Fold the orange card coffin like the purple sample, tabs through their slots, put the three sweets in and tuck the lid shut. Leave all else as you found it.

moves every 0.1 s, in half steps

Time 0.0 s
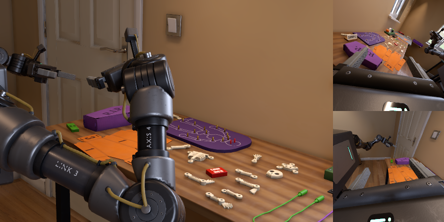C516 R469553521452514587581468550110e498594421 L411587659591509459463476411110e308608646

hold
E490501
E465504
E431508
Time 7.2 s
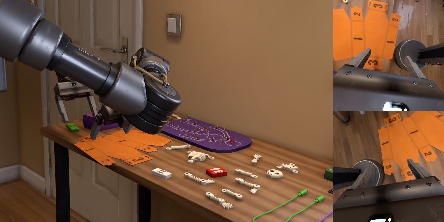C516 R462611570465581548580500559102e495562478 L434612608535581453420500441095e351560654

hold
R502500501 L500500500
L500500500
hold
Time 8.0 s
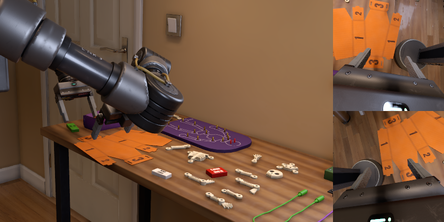C516 R462611572465581548580499560102e498562482 L434612609536581453420500440095e351560655

B541502543
L505506508 B539502542
R500502504 B528501527
hold
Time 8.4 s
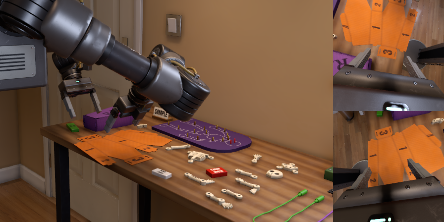C516 R468612594459581542572501569102e512562505 L436613628541581457428499431095e347560660

R493492488 L493492488
hold
L498496495
hold
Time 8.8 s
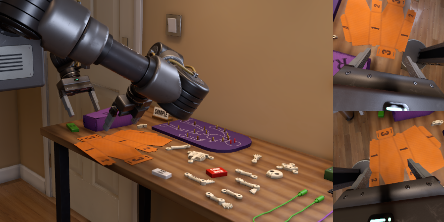C516 R467610591460581543572499569102e512562505 L435612625541581458428501431095e347560661

hold
hold
R498496495500500500500
hold
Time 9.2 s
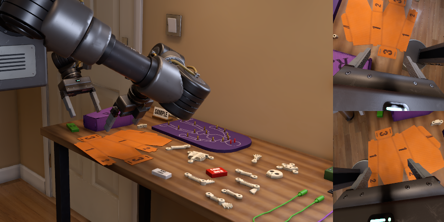C516 R468611592459581543572500569102e512562505 L435612626541581457428500431095e347560661

hold
R501502503
R496508505 L503506499505500507500
R486526511 L505516489521500521500e563476517
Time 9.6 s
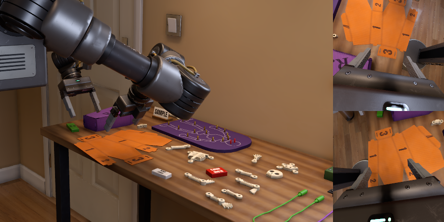C516 R468611593459581543572500569102e512562505 L435613627540582458428500431095e348560661

R477542520 L508528484536500535500e611456523
R475554524 L511534487544500543500e644444518
R474554525 L507544495545500544500e657448502
R473554525 L496562503544500543500e654454485
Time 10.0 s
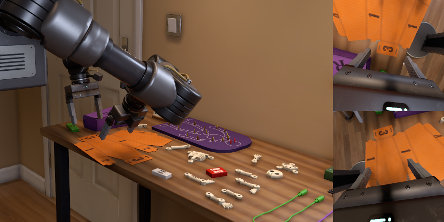C516 R463621597459581542572500569102e507567509 L437620624516597482428499431095e373551664

R474548521 L489568508538500536500e629464476
R485538513 L489554508524500520500e576480481
R496530505 L493536505510500507500e528494492
R497524501 L496526500e508498497
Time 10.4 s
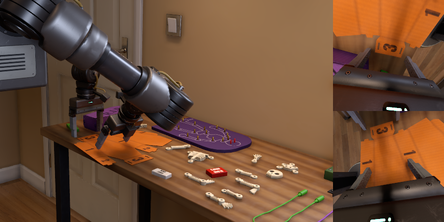C516 R460629600459581543572500569102e503571511 L436630625500600500428500430095e390546660

R498520499 L498520499
hold
hold
hold
hold
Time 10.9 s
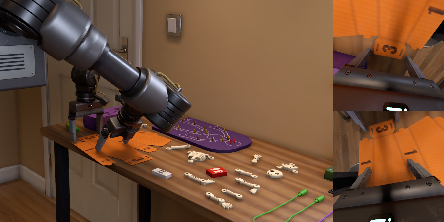C516 R460631600459580543572500569102e502572511 L435633625500600500428500431095e390546660

R502512501 L501506503
R502516501 L501508503e504494500
L503510504500500500500
hold
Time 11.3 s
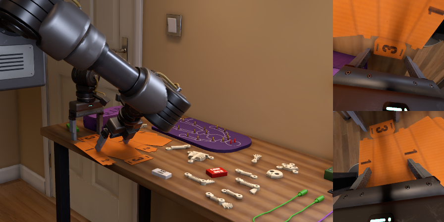C516 R460631600459580543572500569102e502572511 L435633625500600500428500431095e391545660

hold
L501510503500500500480
hold
hold
hold
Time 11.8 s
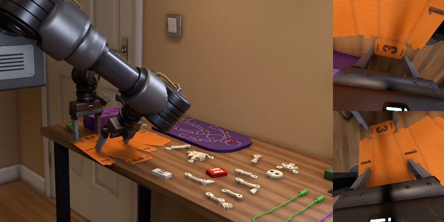C516 R460631600459580543572500569102e502572511 L435633625500600500428500431078e391545660

L501508503
L501498503494500495500
L502486501490500489500e466484519
L505474498484500483500e449478527
L510468494480500482500
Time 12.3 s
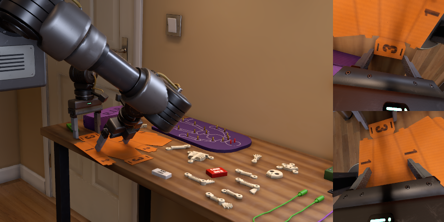C516 R460631600459580543572500569102e502572511 L436631625506600494428500431079e386543663

L514468489479500479500
L516472485479500479500
L520476481477500478500
L524480478476500480500
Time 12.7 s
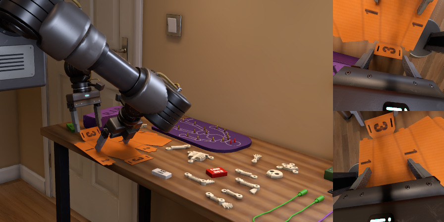C516 R460631600459580543572500569102e502572511 L438625623520596480428500431079e374542667

L526486475476500480500
L527492475478500481500
L527500475478500481500
L526504477482500482500
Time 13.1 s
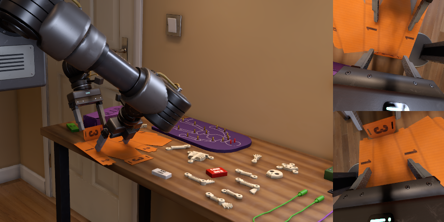C516 R460631600459580543572500569102e502572511 L443622617532588466427500431079e368545667

R505516498 L520506481488500488500
R510516494 L515506487
R513516491 L511504490
R516516485 L511504490
